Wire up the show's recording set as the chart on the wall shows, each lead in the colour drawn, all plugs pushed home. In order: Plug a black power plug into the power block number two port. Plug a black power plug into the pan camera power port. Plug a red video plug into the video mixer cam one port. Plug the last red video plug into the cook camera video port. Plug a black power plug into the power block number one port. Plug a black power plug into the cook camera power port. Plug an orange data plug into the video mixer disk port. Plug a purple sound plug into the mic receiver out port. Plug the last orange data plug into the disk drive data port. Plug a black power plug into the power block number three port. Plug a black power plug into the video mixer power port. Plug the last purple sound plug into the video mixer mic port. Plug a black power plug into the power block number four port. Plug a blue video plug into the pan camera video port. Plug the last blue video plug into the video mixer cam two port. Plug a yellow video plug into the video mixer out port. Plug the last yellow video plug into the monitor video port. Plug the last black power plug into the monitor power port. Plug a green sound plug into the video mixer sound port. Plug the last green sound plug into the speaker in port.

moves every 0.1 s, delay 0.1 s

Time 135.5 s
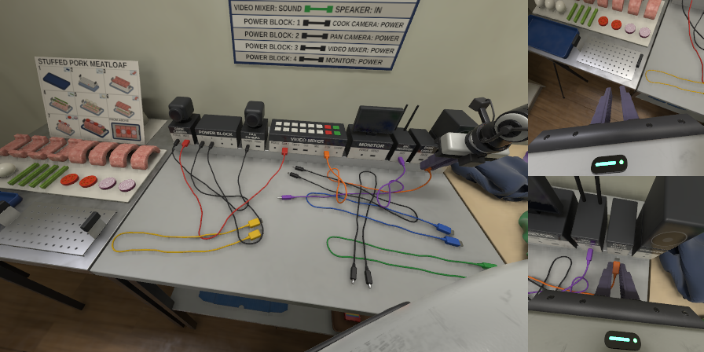C545 R634612369507587550599500486016e637525266 L387589287482587547593500536020e375538184 E478545

R502500510
R501499509
R501500510
R502500512
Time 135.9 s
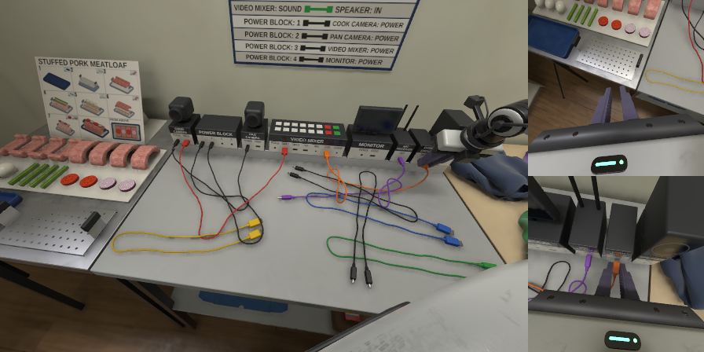C545 R635612372507587549599500486016e637529269 L387589287482587547593500536020e375538185 E478545

R502500513
hold
hold
R501500504
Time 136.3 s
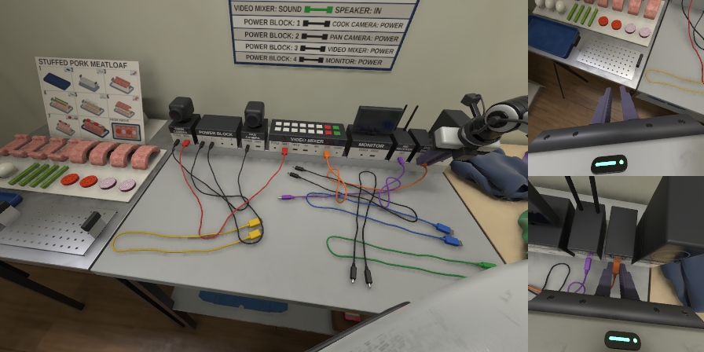C545 R635612374507588548599500486016e637531271 L387589287482586547593500536020e375538185 E478545

R500500499
R500500498
hold
hold
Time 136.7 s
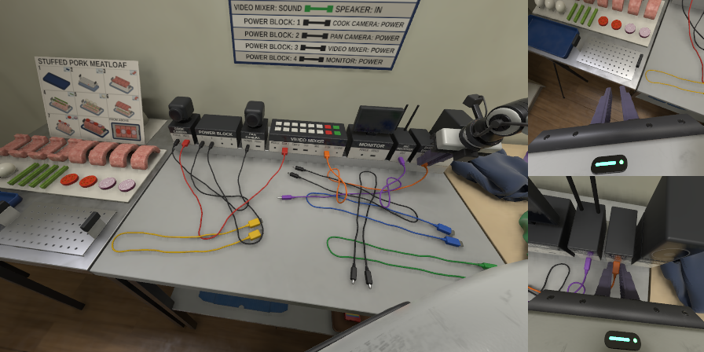C545 R635612373507587549599500486016e637529269 L387589287482587547593500536020e375538184 E478545

R500500499500500500510
R500500499500500500509
hold
hold
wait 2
